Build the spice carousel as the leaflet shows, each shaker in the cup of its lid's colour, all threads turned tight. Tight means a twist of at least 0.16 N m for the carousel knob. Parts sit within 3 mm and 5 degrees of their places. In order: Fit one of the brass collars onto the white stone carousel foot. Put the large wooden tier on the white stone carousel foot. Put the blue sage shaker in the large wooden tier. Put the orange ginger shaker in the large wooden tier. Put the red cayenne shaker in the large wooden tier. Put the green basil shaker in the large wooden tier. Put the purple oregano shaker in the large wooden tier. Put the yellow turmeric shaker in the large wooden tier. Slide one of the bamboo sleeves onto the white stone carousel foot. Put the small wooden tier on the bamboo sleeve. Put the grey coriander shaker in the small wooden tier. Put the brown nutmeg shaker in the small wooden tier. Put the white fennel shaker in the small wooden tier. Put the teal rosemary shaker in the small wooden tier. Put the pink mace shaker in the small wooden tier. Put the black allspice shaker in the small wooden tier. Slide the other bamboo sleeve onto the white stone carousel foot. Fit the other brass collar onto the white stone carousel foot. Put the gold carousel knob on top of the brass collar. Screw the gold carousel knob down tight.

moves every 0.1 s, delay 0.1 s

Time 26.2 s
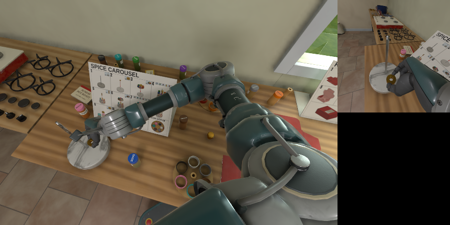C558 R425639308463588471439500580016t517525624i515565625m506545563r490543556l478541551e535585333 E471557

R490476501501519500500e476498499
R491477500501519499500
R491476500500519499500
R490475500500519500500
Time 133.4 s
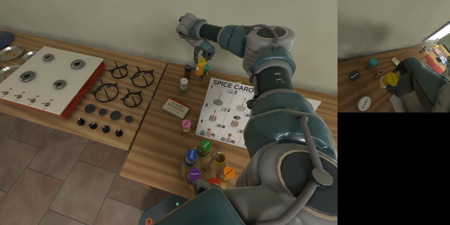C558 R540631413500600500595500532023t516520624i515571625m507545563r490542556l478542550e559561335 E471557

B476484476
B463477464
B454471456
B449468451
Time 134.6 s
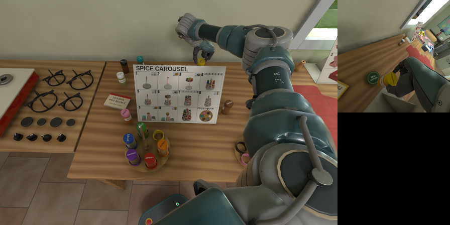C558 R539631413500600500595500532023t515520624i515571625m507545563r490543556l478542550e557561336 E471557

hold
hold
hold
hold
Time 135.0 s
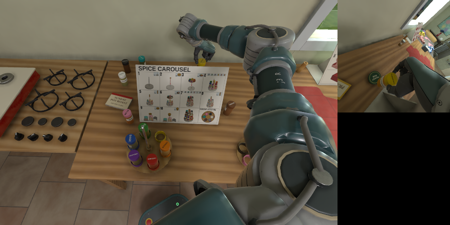C558 R540631412500600500595500532023t515520624i515571625m507545563r490543556l478542550e559561335 E471557

hold
hold
hold
R498484496501498500500
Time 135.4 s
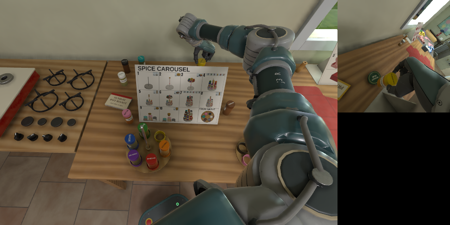C558 R540631412500600500595500532023t515520624i515571625m507545563r490543556l478542550e559561335 E471557

R496468493502495501500
R492457488505489502500
R489455484506485502500
R487455481506483503500
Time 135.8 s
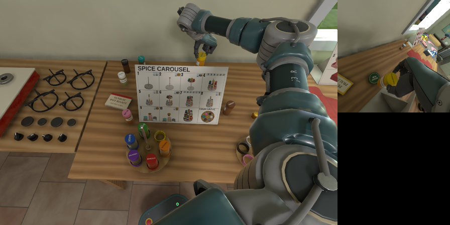C558 R537618410498600505591500542023t515520624i515571625m507545563r490543556l478542550e566556333 E471557

R485457480506482503500
R484458477505482504500
R483459473504482504500
R481464468503482503500
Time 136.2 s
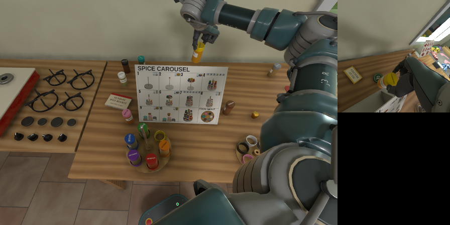C558 R531600401491599511577500564023t515520624i515571625m507545563r490543556l478542550e579550326 E471557

R480473463503481502500
R478486457501481502500
R476498453500482501500
R475511453499483499500
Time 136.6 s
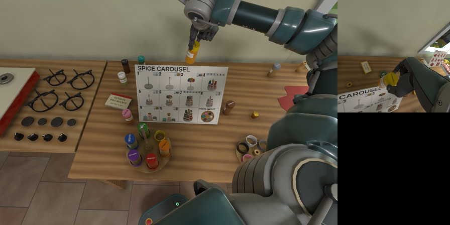C558 R522591386485598511556500583023t515520624i515571625m507545563r490543556l478542550e588548320 E471557

R475520455499484498500
R476527457498486498500
R476531459498487497500
R476533460498488496500e493505507
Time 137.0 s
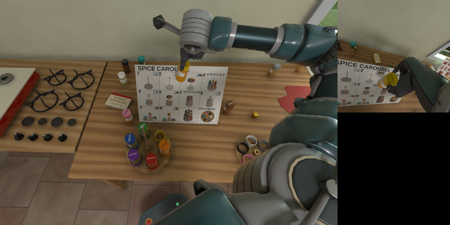C558 R512601367486599506537500593023t515520624i515571625m507545563r490543556l478542550e590551318 E471557

R476533461498488496500e490505509
R476533461499488496500e486509511
R476534461499488496500e483512513
R477534461499488496500e480513514
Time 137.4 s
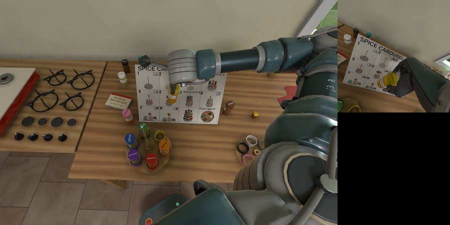C558 R503615351491600502520499598023t515520624i515571625m507545563r490543556l478542550e585554322 E471557

R477533461499488496500e476514515
R477533461499488496500t502519496
R478533462500489496500
R482532469500491497500
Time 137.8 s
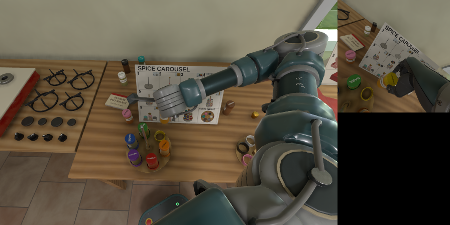C558 R494630335497600500502500600023t515520624i515571625m507545563r490543556l478542550e574560329 E471557

R487528477500494498500
R493520487500497499500
R497512494
R499505498500499500500
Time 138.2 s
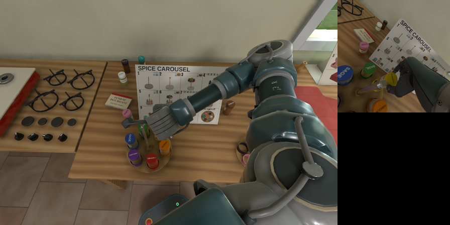C558 R489640327500600500494500600023t515520624i515571625m507545563r490543556l478542550e565568332 E471557

hold
hold
hold
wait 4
R499502498
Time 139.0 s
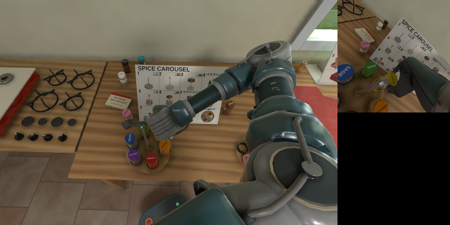C558 R489641327499600500494500600023t515520624i515571625m507545563r490543556l478542550e564569332 E471557

R499506497
R499509497
R499509497
R499508497
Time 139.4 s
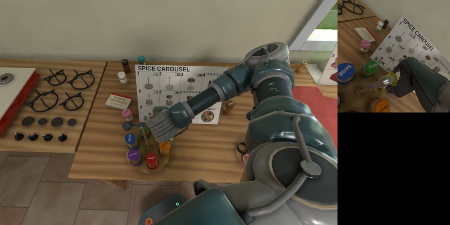C558 R489644326499600500494500600023t515520624i515571625m507545563r490543556l478542550e563570332 E471557

R499508498
R499510499
R500512499
R500511498
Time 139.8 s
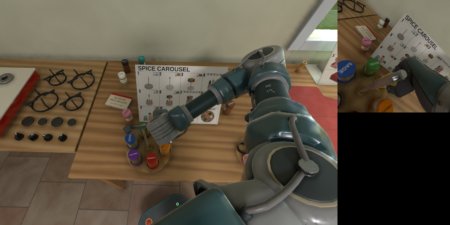C558 R489648326500600500494500600023t515520624i515571625m507545563r490543556l478542550e562573332 E471557

R500508498
R499504499
hold
hold
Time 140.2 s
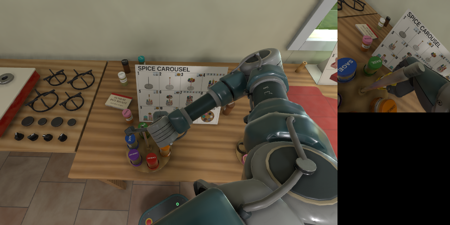C558 R489651326499600500494500600023t515520624i515571625m507545563r490543556l478542550e562574332 E471557

hold
R501502498500501499500t501510498i501490498
Rt501500500i500499500
R500502498t500499500i500501500
Rt500498500i500501500
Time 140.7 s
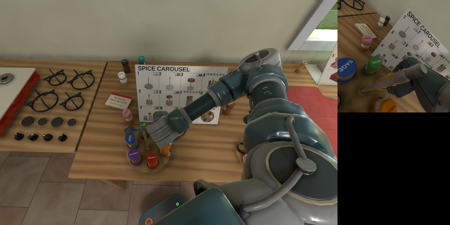C558 R489651326500600500494500600024t515520624i515572625m507545563r490543556l478542550e561574332 E471557

Rt500498500i500502500
R500498498t500498500i500502500
R500492498t500494500i500507500m500499504r500498503l500498503
R500486499m500499506r500497504l500499503
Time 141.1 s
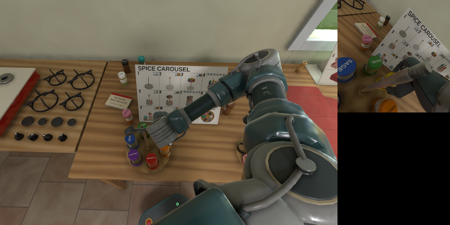C558 R489651326500600500495500600028t515517624i515575625m507545563r490543556l478542550e561575332 E471557

R500487499m500500506r500498507l501498506
R499488499t500505500i500496500m500499508r500499507l501498507
R499484499t500507500
R499478499i501495500l500500503
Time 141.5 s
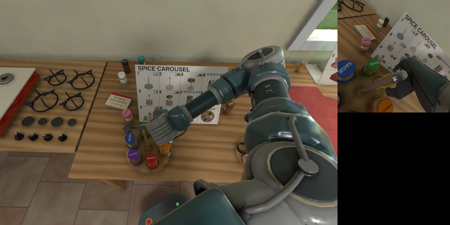C558 R489646326500600500494500600034t515513624i515580625m507544570r490540563l479539557e562572332 E471557

R499477498t500502500
R500479498t500507499i501492499m500500498r500500499l500501499
R500485499t500501500i500498500m500501500r500500501l501500500
R499490499t500507499i500492499m500500499r500500499l500500499
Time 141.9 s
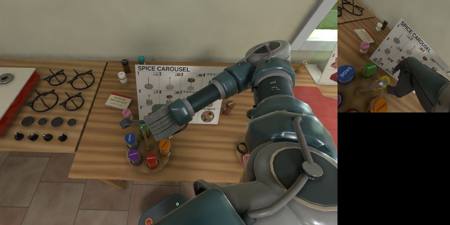C558 R489637326500600500494500600023t515520624i516573625m507543574r490540565l479539559e564568333 E471557

Rt500498501i500503501m500500501r500500501l500500501
Ri500503500
hold
Rt500498500
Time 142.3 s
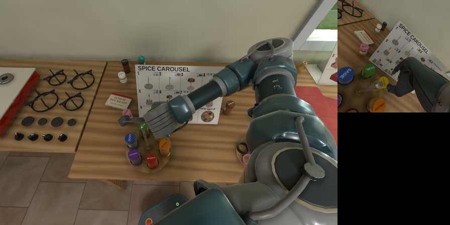C558 R489635326500600500494500600021t515521624i516572625m507543574r490540566l479539560e564567333 E471557

hold
hold
B500499499
B500496497
R500499499 B501491495
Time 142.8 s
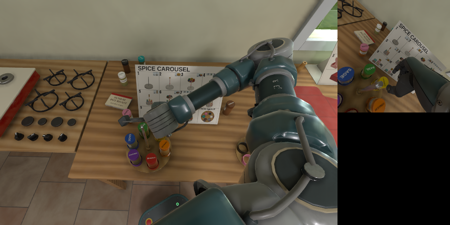C558 R489635326500600500494500600024t515520625i516574625m507543574r490540566l479539560e564567333 E471557

B502485492
B502480489
B502476486
B502472484
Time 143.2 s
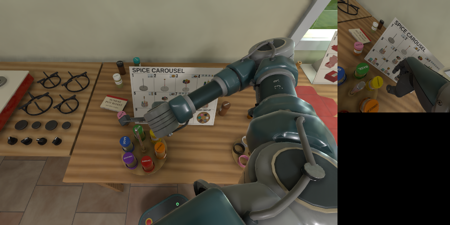C558 R489635326500600500495500600024t515520625i516574625m507543574r490540566l479539560e565567333 E471557

B503468481
B503464479
B503460477
B503457475
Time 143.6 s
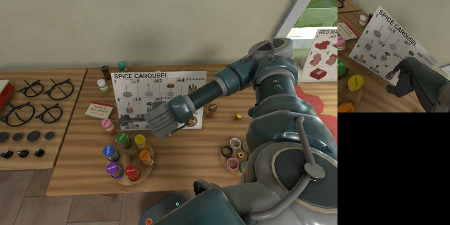C558 R489635326500600500495500600024t515520625i516574625m507543574r490540566l479539560e565567333 E471557

B503454473
B503452471
B503450471
B504448470
